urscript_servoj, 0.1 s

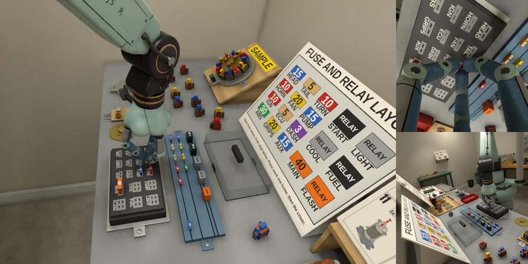R joints -31 22 109 -3 45 38, 363 241 78, -7 1 -100, 99 -9 -7, 6, tips 0 -12 145, 9 5 145, -9 5 145. Torso joints 270. Base. Camera 311 -172 520, 29 69 -66, 95 -31 9
servoj([-0.5477, 0.3891, 1.9052, -0.0469, 0.7846, 0.6684])
rq_move(244)
set_thumb([0.000, -0.012, 0.145])
set_index([0.009, 0.005, 0.145])
set_middle([-0.009, 0.005, 0.145])
set_torso([0.270])
set_base([0.000, 0.000, 0.0000])

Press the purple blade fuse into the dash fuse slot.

servoj([-0.5728, 0.4774, 1.7500, -0.0456, 0.8515, 0.6899])
rq_move(222)
set_thumb([0.000, -0.017, 0.146])
set_index([0.015, 0.008, 0.147])
set_middle([-0.015, 0.009, 0.146])
set_base([0.000, 0.000, -0.0002])
